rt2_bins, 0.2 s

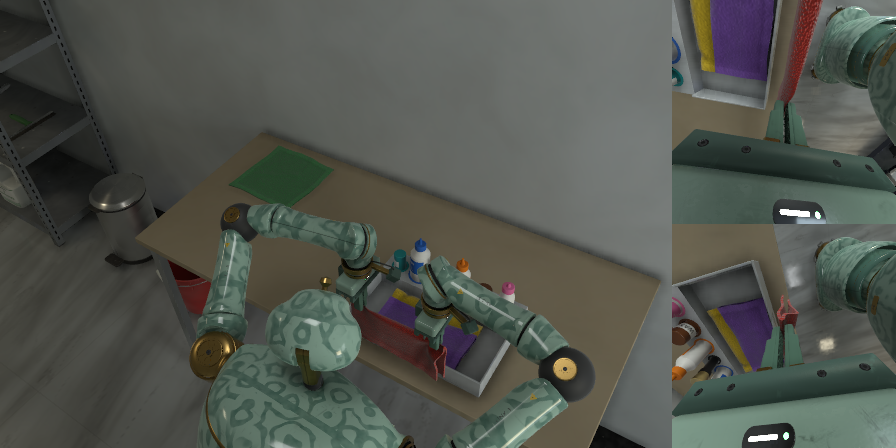R 433 -91 203, 0 0 -100, -100 0 0, 5. L 434 108 202, 0 1 -100, -100 1 0, 4. Base. Camera -312 -472 1379, 55 46 -70, 58 -81 -8

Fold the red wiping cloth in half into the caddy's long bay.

0 130 128 110 128 128 128 240 130 128 110 128 128 128 255 128 128 128
